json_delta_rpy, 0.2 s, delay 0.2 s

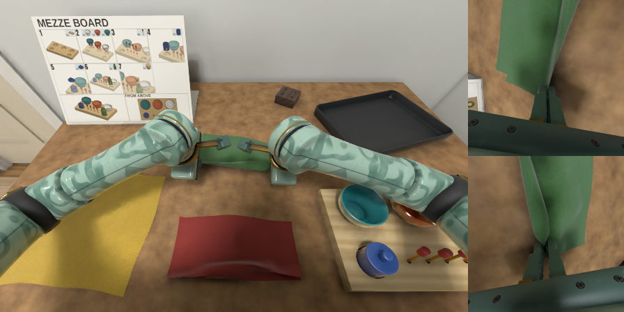R 493 -107 21, 43 -3 -90, 90 -4 43, 9. L 506 101 23, 43 -3 -90, -90 5 -43, 2. Base. Head 0 52. Camera 198 0 441, 62 0 -78, 0 -100 0

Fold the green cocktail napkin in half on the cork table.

{"right": {"position": {"x": -1.9, "y": 0.1, "z": 2.0}, "rotation": {"roll": 0.0, "pitch": 1.5, "yaw": 0.0}, "grip": 0.31}, "left": {"position": {"x": -2.3, "y": -0.2, "z": 0.7}, "rotation": {"roll": 0.0, "pitch": 1.8, "yaw": 0.0}, "grip": 0.31}}
